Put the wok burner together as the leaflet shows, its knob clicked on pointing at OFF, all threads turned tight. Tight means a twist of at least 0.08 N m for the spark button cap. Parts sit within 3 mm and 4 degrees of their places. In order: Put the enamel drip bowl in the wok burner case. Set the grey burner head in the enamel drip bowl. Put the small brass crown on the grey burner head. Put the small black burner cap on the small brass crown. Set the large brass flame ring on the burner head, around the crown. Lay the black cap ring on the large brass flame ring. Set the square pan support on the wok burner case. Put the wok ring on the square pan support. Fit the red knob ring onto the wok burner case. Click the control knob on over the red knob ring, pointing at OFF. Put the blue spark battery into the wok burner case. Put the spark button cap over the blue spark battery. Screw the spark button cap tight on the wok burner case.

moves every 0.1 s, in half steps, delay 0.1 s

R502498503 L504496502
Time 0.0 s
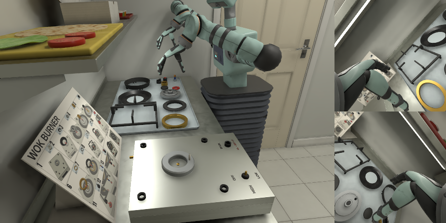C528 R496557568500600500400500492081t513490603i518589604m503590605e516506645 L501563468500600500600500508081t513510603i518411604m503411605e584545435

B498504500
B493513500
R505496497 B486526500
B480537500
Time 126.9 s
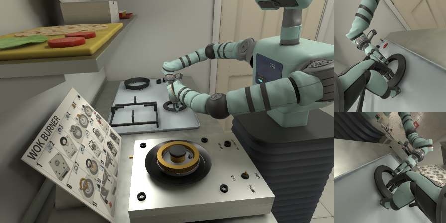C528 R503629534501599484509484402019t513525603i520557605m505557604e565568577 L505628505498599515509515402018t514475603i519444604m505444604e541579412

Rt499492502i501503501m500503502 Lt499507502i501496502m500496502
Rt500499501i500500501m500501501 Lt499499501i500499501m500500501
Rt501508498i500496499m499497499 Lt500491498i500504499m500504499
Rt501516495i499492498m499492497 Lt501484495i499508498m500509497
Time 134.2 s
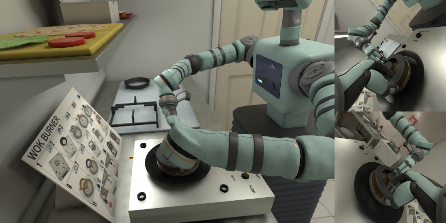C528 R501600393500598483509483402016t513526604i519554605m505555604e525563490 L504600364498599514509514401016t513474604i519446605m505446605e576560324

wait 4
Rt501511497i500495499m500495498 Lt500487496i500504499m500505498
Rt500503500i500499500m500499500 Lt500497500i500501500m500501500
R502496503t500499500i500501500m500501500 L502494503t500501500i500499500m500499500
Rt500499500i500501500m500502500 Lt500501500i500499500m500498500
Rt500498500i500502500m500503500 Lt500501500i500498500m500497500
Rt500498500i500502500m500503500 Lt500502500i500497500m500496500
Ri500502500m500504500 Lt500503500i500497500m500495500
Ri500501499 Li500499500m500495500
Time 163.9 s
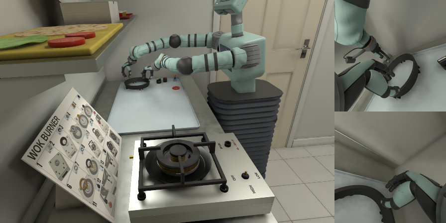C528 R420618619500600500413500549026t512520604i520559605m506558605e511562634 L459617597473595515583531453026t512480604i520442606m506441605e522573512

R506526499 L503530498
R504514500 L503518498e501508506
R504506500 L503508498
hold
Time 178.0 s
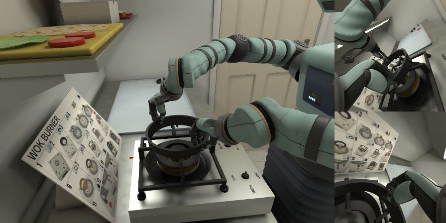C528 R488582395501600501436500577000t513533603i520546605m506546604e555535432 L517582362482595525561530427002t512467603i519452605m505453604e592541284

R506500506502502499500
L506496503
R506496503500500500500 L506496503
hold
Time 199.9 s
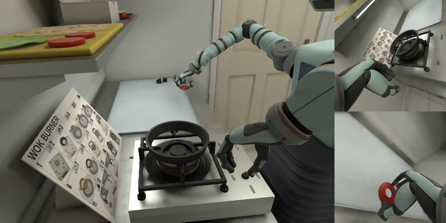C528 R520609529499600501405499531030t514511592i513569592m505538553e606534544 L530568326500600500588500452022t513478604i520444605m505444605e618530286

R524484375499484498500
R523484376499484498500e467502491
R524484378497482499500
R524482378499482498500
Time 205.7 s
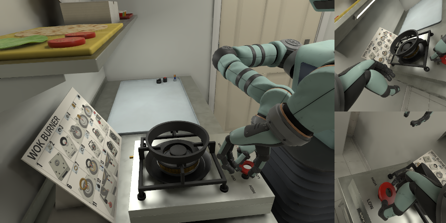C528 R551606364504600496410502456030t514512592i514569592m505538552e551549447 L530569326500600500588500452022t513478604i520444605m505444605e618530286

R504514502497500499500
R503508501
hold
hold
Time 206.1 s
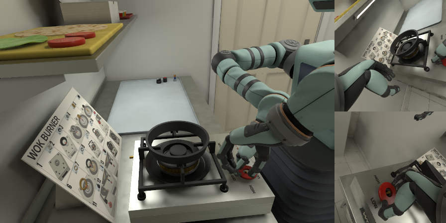C528 R551609364505600495410502456030t514512592i514569592m505538552e550551448 L530569326499600500588500452022t513478604i520444605m505444605e618530286

hold
hold
hold
R502496503
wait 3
R501498502
R501500502
R501500502
R501502502501500502500
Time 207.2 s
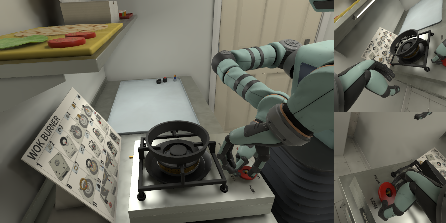C528 R551609364505600495410502456030t514512592i514569592m505538552e550552448 L530569326499600500588500452022t513478604i520444605m505444605e618530286

R502504503
R502506503
R501508502
R501508502
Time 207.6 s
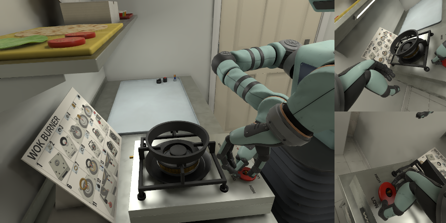C528 R551611364504600496410502456030t514512592i514569592m505538552e551553447 L530569326499600500588500452022t513478604i520444605m505444605e618530286

R502506503
R502502503
hold
hold
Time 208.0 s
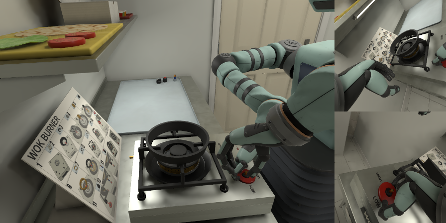C528 R551613364504600496410502456030t514512592i514569592m505538552e551554447 L530569326499600500588500452022t513478604i520444605m505444605e618530286

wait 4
Rt500506499i500492498
Rt500501500i500498500
Rt500499500i500501501
Rt499499500i500502502
Rt500498501i500503504
Rt500497502i500503504
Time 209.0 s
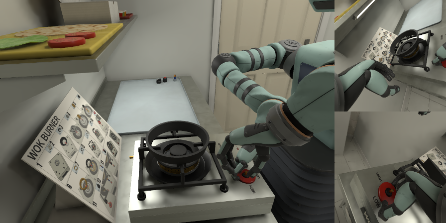C528 R551613364504600496410502456032t513510592i513571594m505538552e551554447 L530569326499600500588500452022t513478604i520444605m505444605e618530286

Rt500493506i500507509m500499502
Rt499493507i500507509m500500505
Ri500511507m500500506
Rt500497503i500512503m500500505
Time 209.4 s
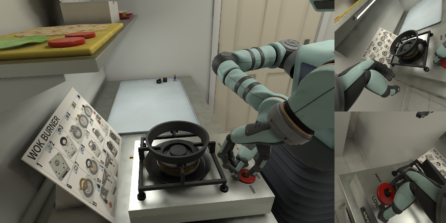C528 R551610364502600495410500456040t513503599i513573603m505537557e551553447 L531568326499600500588500452022t513478604i520444605m505444605e618530286

Ri500512501m500500504
R497514499t500499500i500511499m500499504
R498512501
R498508501i500506498
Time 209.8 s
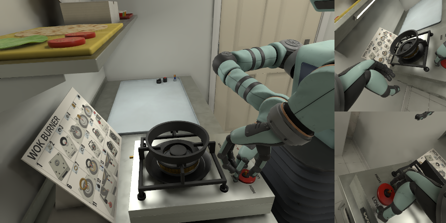C528 R551611364502600494410499456046t513501600i513583604m505536562e551553447 L531569326500600500588500452022t513478604i520444605m505444605e617530286

R499504503i500503499
R499500503i500501499
R499494503i500499499
R502488503t499500500i499497499
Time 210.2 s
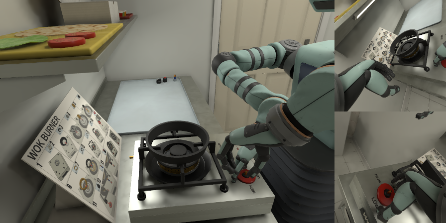C528 R551611364503600495410501456047t513501600i513585603m505536562e550553447 L530569326500600500588500452022t513478604i520444605m505444605e618530286

R504476502i500496499
R504460502i500494498
R504440502
R502418503
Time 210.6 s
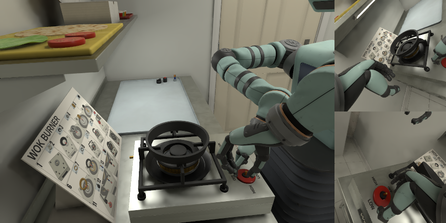C528 R551602364504600496410502456043t512501600i513578601m505536562e550547448 L530569326499600500588500452022t513478604i520444605m505444605e618530286

R499406514t501500500
R494416545500496500500
R485440578500494500500
R479478603500492500500
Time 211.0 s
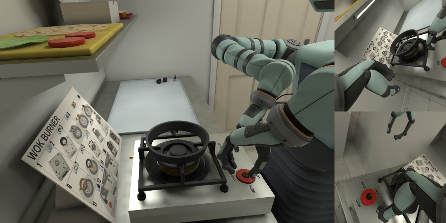C528 R549585373504600496411501454043t513502600i513578600m505536562e549536459 L531569326499600500588500452022t513478604i520444605m505444605e618530286

R477510615502492499500
R477520620503492501500
R477522620503492501500
R476522618503492501500
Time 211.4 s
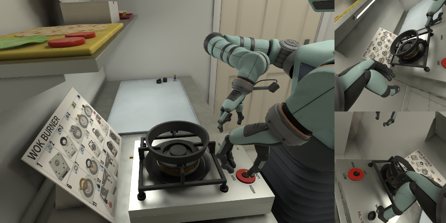C528 R543589398503600496414501448043t513502600i513578600m505536562e548540486 L530569326499600500588500452022t513478604i520444605m505444605e618530286

R477522620503490501500
R477522620502490499500
R477522620502492499500
R477522620503492501500
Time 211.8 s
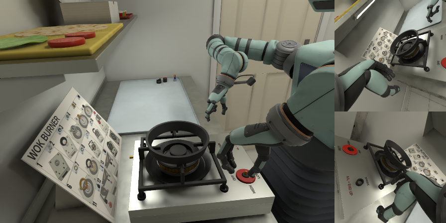C528 R538594424503600497418501442043t513502600i513578600m505536562e559546514 L530569326499600500588500452022t513478604i520444605m505444605e618530286

R477522620503492501500
R478520617501492502500
R478520617501492502500
R478520617503492501500
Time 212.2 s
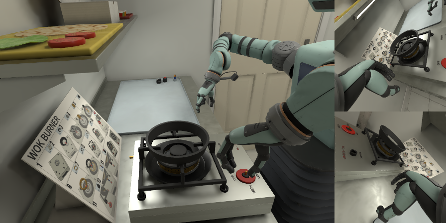C528 R532599450502600498422500437043t513502600i513578600m505536562e578546534 L530568326499600500588500452022t513478604i520444605m505444605e618530286

R477520615503490501500
R475520616501490502500
R475520616501490502500
R478520617503490501500
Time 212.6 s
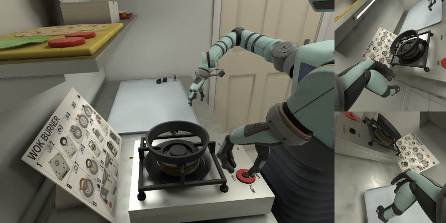C528 R527604476502600498427500432043t513502600i513578600m505536562e594541542 L530568326499600500588500452022t513478604i520444605m505444605e618530286

R478520617503492501500
R477518615501492502500
R477518615501490502500
R477520615503490501500
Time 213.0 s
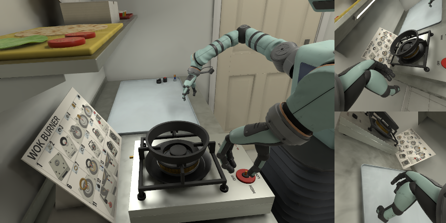C528 R521609502501600498431500428043t513502600i513578600m505536562e600540544 L530568326499600500588500452022t513478604i520444605m505444605e618530286

R479518612504490502500
R481516599502492503500
R485514582501494502500
R490510562503494501500
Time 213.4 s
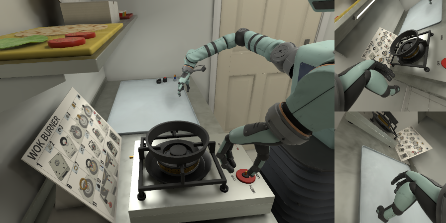C528 R516613525500600499435499424043t513502600i513578600m505536562e598545544 L530568326499600500588500452022t513478604i520444605m505444605e618530286

R493504539503496501500
R498500517
hold
R503496498500500500500
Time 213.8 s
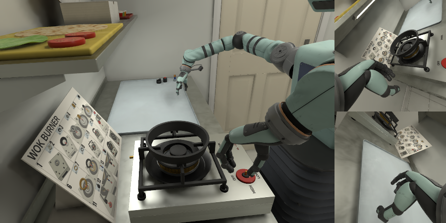C528 R515614531500600500437500423043t513502600i513578600m505536562e597548544 L530568326499600500588500452022t513478604i520444605m505444605e618530286

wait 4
R502498496
R501498495
hold
hold
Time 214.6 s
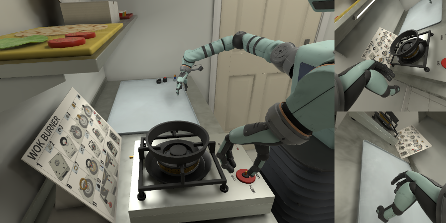C528 R515614530500600500437500423043t513502600i513578600m505536562e597548544 L530568326500600500588500452022t513478604i520444605m505444605e618530286

hold
Rt500499500i500501501m500500501
Rt500496502i502504503m499502513
Rt501493504i505508504m499515532
Rt502491504i505509503m500542539
Rt501493502i505504502m501549528
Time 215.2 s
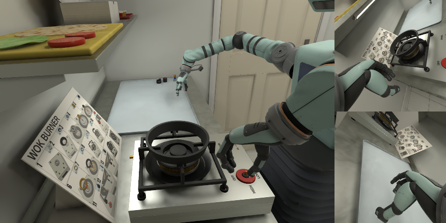C528 R515614530500600500437500423056t513496603i516585604m504543587e597548544 L530568326500600500588500452022t513478604i520444605m505444605e618530286

Rt499495500i503502500m501538510
Rm501518500
hold
hold
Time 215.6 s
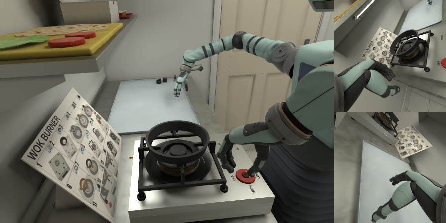C528 R515614530500600500437500423081t513490603i520587605m505588605e597548544 L530568326500600500588500452022t513478604i520444605m505444605e618530286

Rm500501500 B500499500
B501493500
B502483500
B503472500
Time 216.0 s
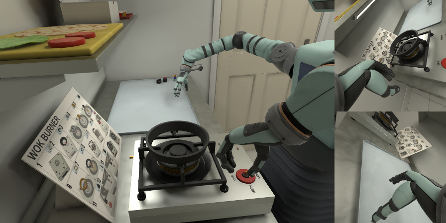C528 R515613531500600500437500423081t513489603i520587605m505590605e596548547 L530569327499600500588501452022t513478604i520444605m505444605e617530289

B504463499
B505455499
B505448499
B506443499
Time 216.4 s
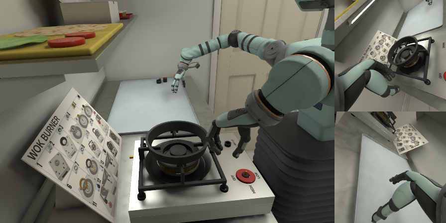C528 R511614549500600500437500423081t513489603i520587605m505590605e592548567 L526569346499600500587500452022t513478604i520444605m505444605e612530308

B507439499
B507435500
B507434500
B507434499
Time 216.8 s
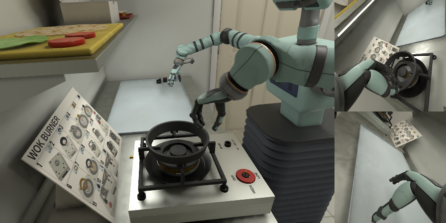C528 R505614577500600500436500423081t513489603i520587605m505590605e586548594 L520569373500600500587500451022t513478604i520444605m505444605e606530336

B507436499
B506440499
B506445499
B505452499
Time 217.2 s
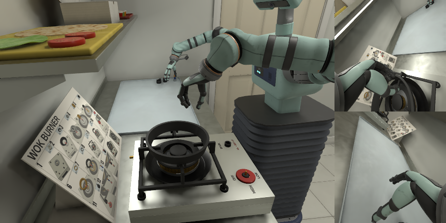C528 R500614605500600499436500423081t513489603i520587605m505590605e581548621 L514568402500600499587500451022t513478604i520444605m505444605e600530363

B504460499
B504468500
B503477500
B501487500
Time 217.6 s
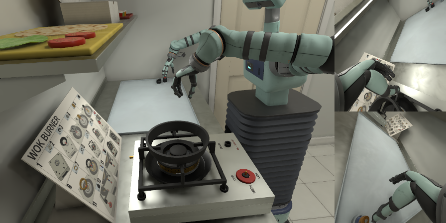C528 R496614622500600499436500423081t513489603i520587605m505590605e578547636 L510568418500600499587500451022t513478604i520444605m505444605e597530377

hold
hold
hold
hold
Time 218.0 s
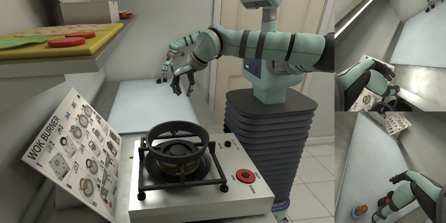C528 R496614623500600500436500423081t513489603i520587605m505590605e578547637 L510569419499600500587500451022t513478604i520444605m505444605e597530378

hold
hold
hold
hold
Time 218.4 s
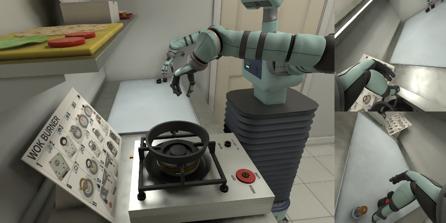C528 R496614624500600499436500423081t513489603i520587605m505590605e578548637 L510568420500600499587500451022t513478604i520444605m505444605e597530378

hold
R485486497t500509501i500496500m500495500
R463480496t500514501i500491500m500489500
R440488493t500515501i500491500m500488500
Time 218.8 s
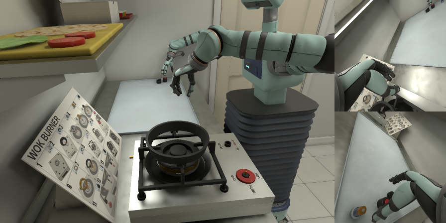C528 R494612623500600499436500423078t513494604i520583606m505587605e575549636 L510568419499600500587500451022t513478604i520444605m505444605e597530378

R426496492501498502500t500512500i500494499m500488500
R436500493t500506500i501492499m500489500
R457500493t500504500i501497500m500495500
R478498494i500496500m500496500e471522482
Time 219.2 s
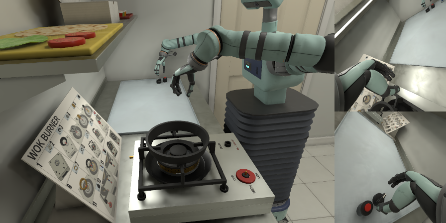C528 R479613622500600499437500422052t513508604i520572606m505572605e562557629 L510569420500600499587500451022t513478604i520444605m505444605e597530378

R494496497t500503500i499500500m500499500e488518491
Rt500507500i500497500m500497500
R501498502t499500500i500501500m500499500
Rt500505500i500497500m500496500
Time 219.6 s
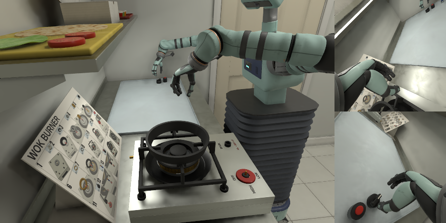C528 R477613621500600500437500422045t513512605i520570606m505569605e561559628 L510568420499600500587500451022t513478604i520444605m505444605e597530378

Rt500497500i500499500m500501500
R503496498m500501500
hold
hold
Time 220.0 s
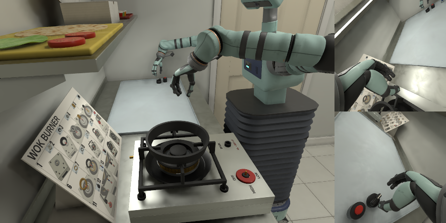C528 R477613621500600500437500422046t513511605i520569606m505569605e561559628 L510569420500600500587500451022t513478604i520444605m505444605e597530378

hold
R503510501
R504522502
R505536504502498499500
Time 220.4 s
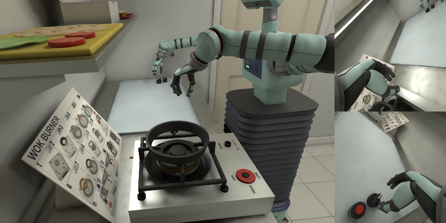C528 R477615622500600500437500423047t513510605i520569606m505569605e561560628 L510568420499600500587500451022t513478604i520444605m505444605e597530378

R506546503e492536491
R505542501500500500500
R504536500
R502526499
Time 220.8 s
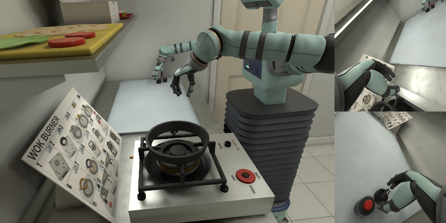C528 R478624622500600500437500422047t513510605i520569606m505569605e560567626 L510569420500600500587500451022t513478604i520444605m505444605e597530378

R501516497
R502506499
hold
hold
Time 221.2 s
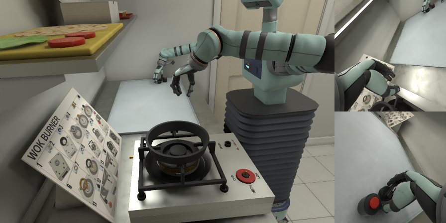C528 R478628622500600500437500422047t513510605i520569606m505569605e559568626 L510568420500600500587500451022t513478604i520444605m505444605e597530378

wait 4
Rt500505500i500496500m500495500
hold
Rt500505500i500495500m500495500
Rt500504500i500495500m500495500
Rt500504500i500494500m500495500
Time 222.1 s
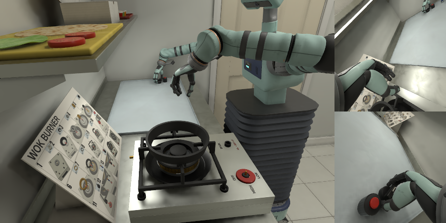C528 R478628622500600500437500422037t513515605i520565606m505564605e559568626 L510568420500600500587500451022t513478604i520444605m505444605e597530378

Rt500504500i500494500m500495500
Rt500499500i500494500m501500500
Rt500504499i500498499m500499499
Rt501511498i499496499m500496499
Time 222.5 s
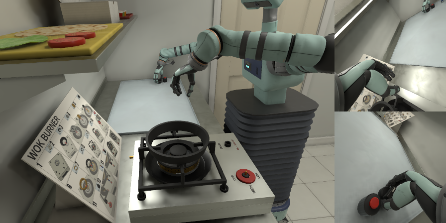C528 R478628622500600500437500422033t513515605i520559606m506561605e559568626 L510568420499600500587500451022t513478604i520444605m505444605e597530378

Rt501517496i499494498m499493498
Rt501512498i499495499m500495499
R503492501t501512498i499493499m500494499
R503486501m500493498
